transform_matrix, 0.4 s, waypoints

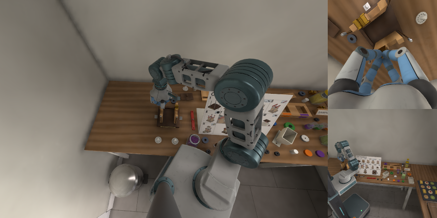R 281 411 162, 0 0 -100, -68 73 0, 9, tips 0 -14 157, 12 0 157, 0 13 157, -12 0 157. Base. Head 34 62. Camera -7 199 757, 39 26 -88, 56 -83 0
matrix: -0.732 -0.681 0.000 0.281 -0.681 0.732 0.003 0.411 -0.001 0.002 -1.000 0.162; gripper: 0.009; thumb: 0.000 -0.014 0.157; index: 0.012 0.000 0.157; middle: 0.000 0.013 0.157; ring: -0.012 0.000 0.157
base: 0.000 0.000 0.000
head: 0.592 1.081

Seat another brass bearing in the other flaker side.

matrix: -0.730 -0.683 -0.001 0.281 -0.683 0.730 0.002 0.411 -0.001 0.002 -1.000 0.144; gripper: 0.000; thumb: 0.000 -0.008 0.155; index: 0.005 0.000 0.153; middle: 0.000 0.006 0.153; ring: -0.004 0.000 0.153
